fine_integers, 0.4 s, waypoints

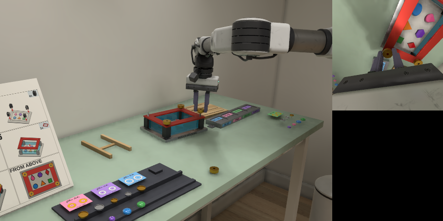R 725 96 88, 0 0 -100, 89 46 0, 26. Base. Camera -21 1127 499, 63 -71 -32, -74 -67 3
72516,9599,8774,16286,26842,59,2572,0,0,0

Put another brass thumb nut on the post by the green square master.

72512,9587,8116,16321,26831,45,1571,20,0,0
